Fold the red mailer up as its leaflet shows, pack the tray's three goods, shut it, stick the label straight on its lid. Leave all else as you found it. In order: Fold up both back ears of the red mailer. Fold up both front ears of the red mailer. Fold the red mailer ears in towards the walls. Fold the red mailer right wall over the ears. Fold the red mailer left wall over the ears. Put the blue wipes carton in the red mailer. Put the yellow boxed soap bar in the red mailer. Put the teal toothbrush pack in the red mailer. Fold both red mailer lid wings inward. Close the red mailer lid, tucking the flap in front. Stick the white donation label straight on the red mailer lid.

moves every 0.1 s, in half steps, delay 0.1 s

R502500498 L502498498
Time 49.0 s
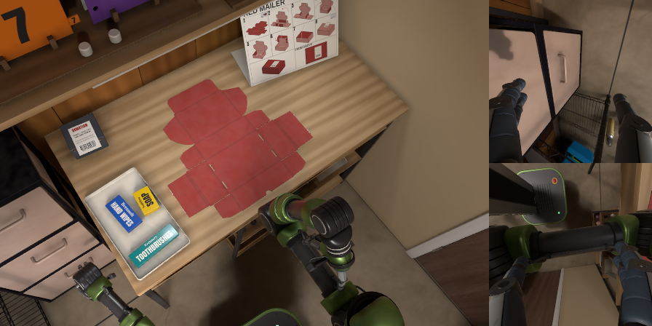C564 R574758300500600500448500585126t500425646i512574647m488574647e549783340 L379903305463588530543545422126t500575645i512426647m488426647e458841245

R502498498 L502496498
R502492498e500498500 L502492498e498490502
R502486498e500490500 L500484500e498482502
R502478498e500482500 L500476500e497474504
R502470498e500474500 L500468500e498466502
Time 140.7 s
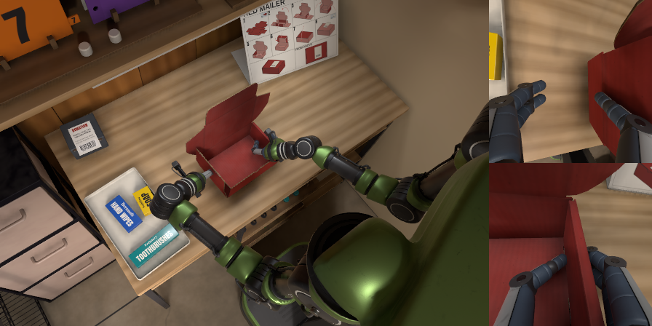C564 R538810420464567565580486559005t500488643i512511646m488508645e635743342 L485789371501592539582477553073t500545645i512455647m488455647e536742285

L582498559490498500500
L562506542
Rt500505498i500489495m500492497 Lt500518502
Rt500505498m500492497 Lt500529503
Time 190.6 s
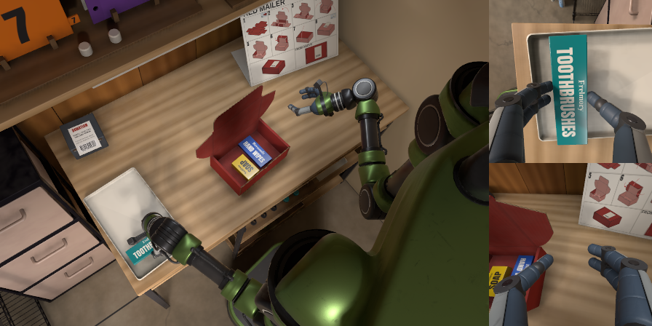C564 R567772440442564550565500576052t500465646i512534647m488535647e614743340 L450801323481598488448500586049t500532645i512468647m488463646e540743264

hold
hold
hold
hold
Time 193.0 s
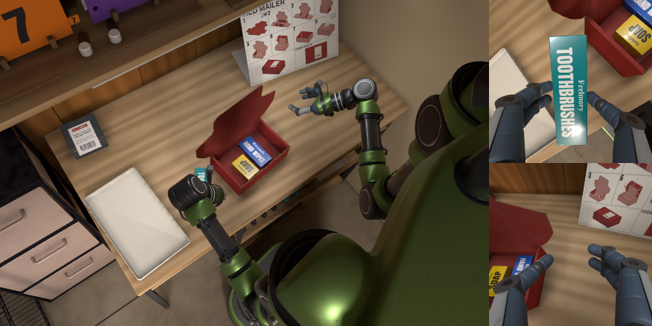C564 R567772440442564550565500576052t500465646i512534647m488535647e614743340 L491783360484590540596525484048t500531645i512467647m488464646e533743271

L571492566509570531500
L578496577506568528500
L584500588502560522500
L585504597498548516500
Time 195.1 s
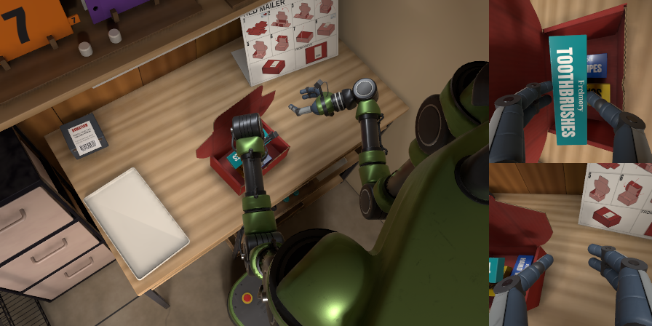C564 R568772440442564550565500576052t500465646i512534647m488535647e614743339 L526786399495589545553541425048t500531645i512467647m488464646e531737301

L500580500479506498500
L500578500479506498500
L501562498
L501544498
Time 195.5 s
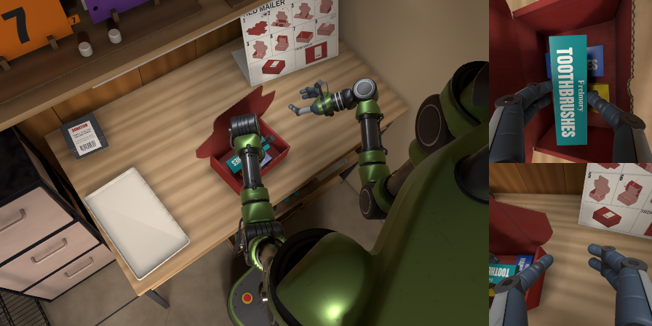C564 R568772440442564550565500576052t500465646i512534647m488535647e614743339 L526799399498594535550531419048t500531645i512467647m488464646e530734308

L500524496
L500510496
hold
hold
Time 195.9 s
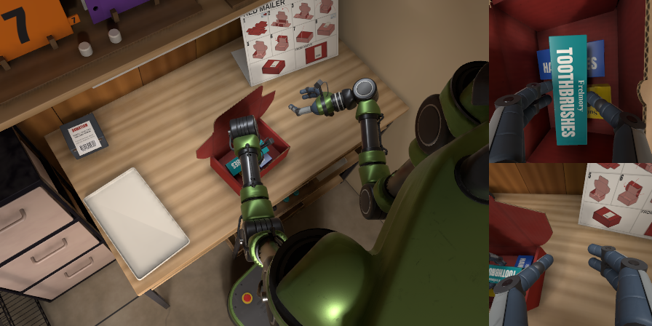C564 R568772440442564550565500576052t500465646i512534647m488535647e614743339 L526803399498594534550530419048t500531645i512467647m488464646e530734309

hold
hold
hold
L501496496
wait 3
L501494498t500494499i500510498m500501500
L501486498t500498500i500503500
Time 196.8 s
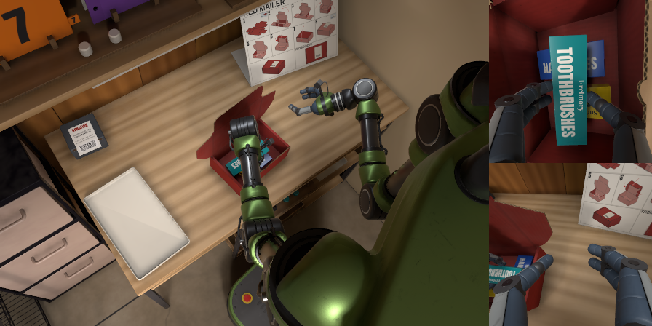C564 R568772440442564550565500576052t500465646i512534647m488535647e614743339 L526802399498594534550531419048t500531645i512467647m488464646e530734309

L503452499506498502500t500501500i500499500m500499500
L501420496513494501500t500502500i500498500m500497500
L488402482520482497500t500503500i500497500m500495500
L467406464525470490500t500504500i500496500m500494500
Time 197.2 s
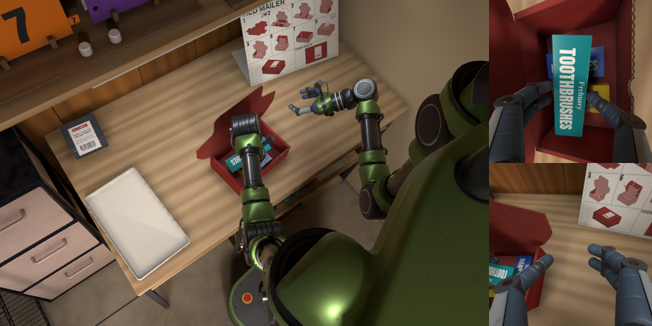C564 R568772440442564550565500576052t500465646i512534647m488535647e614743339 L526791399497592540553535423052t500533645i512465647m488463646e530736304

L439428440522456483500t500507500i500495500m500496500
L420450424516448476500m500499500
L407468413513444471500m500501500
L404474410515442472500
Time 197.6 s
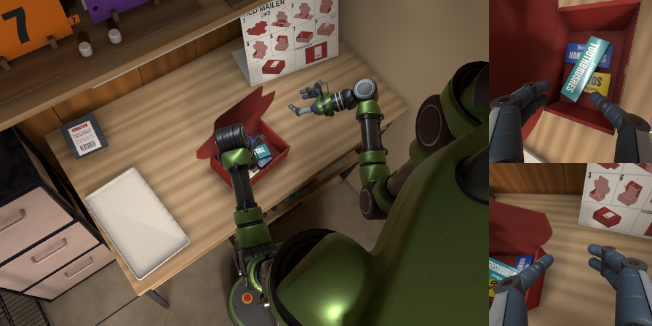C564 R568772440442564550565500576052t500465646i512534647m488535647e614743339 L512781386495587549579533449063t500540645i512461647m488460646e529741289

L405476408520440471500
L407476408523436473500
L407476408527434474500
L407474408528434477500
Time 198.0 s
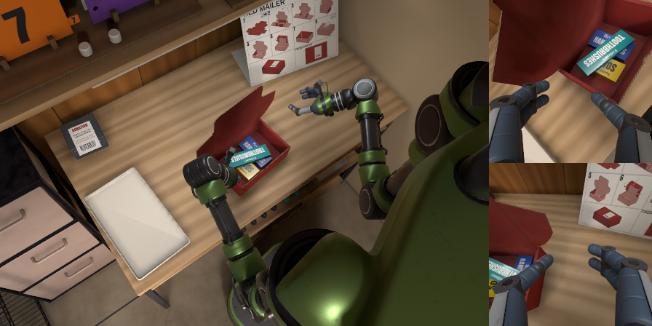C564 R568772440442564550565500576052t500465646i512534647m488535647e614743340 L498777373490582557595524481063t500540645i512461647m488460646e532743273

L409476409528434477500
L408476411526434476500
L408476411527434474500
L412476417526438476500
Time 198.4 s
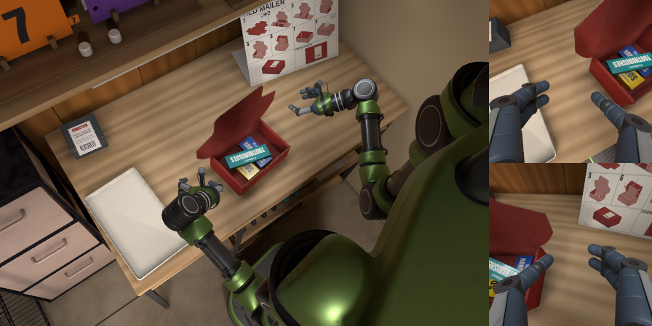C564 R568772440442564550565500576052t500465646i512534647m488535647e614743340 L479772356477574564596507527063t500540645i512461647m488460646e541743263

L439482440519456484500
L469492469509476493500
hold
hold
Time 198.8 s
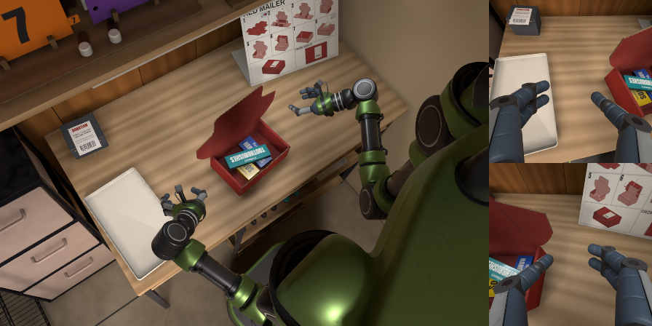C564 R567772440442564550565500576052t500465646i512534647m488535647e614743340 L473771350471571564591500541063t500540645i512461647m488460646e545743262

L501498498
hold
B498497500
B493486499
B486472498
